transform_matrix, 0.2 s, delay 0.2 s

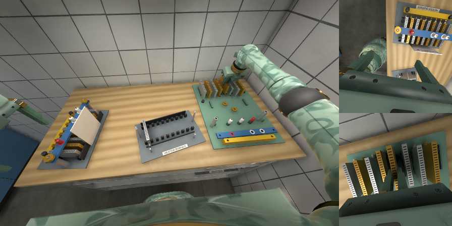R 683 -400 79, 31 0 -95, 0 -100 0, 11. L 302 343 248, 1 0 -100, 98 -18 1, 110. Base. Camera 153 -7 516, 61 -6 -79, -10 -100 0
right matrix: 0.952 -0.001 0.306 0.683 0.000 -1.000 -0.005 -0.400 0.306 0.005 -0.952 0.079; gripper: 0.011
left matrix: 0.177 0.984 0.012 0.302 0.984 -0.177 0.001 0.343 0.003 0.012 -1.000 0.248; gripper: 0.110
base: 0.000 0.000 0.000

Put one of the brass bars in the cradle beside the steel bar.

right matrix: 0.951 0.008 0.309 0.655 0.009 -1.000 -0.002 -0.352 0.309 0.004 -0.951 0.142; gripper: 0.000
left matrix: 0.177 0.984 0.013 0.301 0.984 -0.177 0.001 0.343 0.003 0.013 -1.000 0.248
